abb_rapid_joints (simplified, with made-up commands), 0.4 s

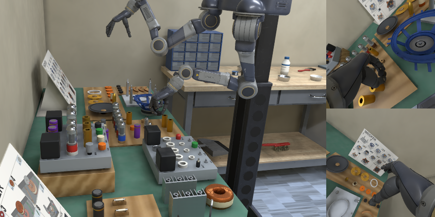R joints 11 63 23 89 -4 -115 -32, 541 -377 374, 0 0 -100, 100 0 0, 96, tips 15 -12 123, 21 106 124, 4 106 125, -13 107 122, -28 104 102. L joints 53 -22 -72 104 -25 -60 8, 394 24 57, 0 0 -100, -99 15 0, 15, tips 15 -30 124, 24 -59 126, 6 -62 125, -10 -40 60, -21 -40 54. Torso joints 695. Base. Camera 774 1480 595, -25 -91 -33, -97 25 6
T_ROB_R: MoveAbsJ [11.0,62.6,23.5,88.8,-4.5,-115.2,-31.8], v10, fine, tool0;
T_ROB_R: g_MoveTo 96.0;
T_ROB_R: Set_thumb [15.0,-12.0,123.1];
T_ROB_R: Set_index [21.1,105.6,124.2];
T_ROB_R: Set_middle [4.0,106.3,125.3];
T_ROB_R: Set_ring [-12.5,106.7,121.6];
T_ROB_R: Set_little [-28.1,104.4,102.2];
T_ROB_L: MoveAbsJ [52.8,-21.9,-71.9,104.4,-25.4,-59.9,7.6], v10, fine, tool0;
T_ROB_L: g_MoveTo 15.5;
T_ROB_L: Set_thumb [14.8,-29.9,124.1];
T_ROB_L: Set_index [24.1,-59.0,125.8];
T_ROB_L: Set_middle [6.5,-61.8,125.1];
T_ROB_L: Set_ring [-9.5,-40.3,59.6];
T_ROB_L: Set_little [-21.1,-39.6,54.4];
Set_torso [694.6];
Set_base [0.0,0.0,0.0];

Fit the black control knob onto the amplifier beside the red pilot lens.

T_ROB_R: MoveAbsJ [11.0,62.7,23.5,88.7,-4.5,-115.3,-31.8], v10, fine, tool0;
T_ROB_R: Set_thumb [14.9,-12.0,123.1];
T_ROB_L: MoveAbsJ [43.7,-23.0,-54.2,118.3,-20.3,-66.4,2.1], v300, fine, tool0;
T_ROB_L: g_MoveTo 0.0;
T_ROB_L: Set_thumb [16.8,-45.4,119.5];
T_ROB_L: Set_index [22.1,-50.5,122.8];
T_ROB_L: Set_middle [5.5,-55.3,122.1];
T_ROB_L: Set_ring [-10.5,-42.0,56.0];
T_ROB_L: Set_little [-21.3,-41.1,51.5];
Set_torso [693.6];
Set_base [0.2,0.1,0.0];
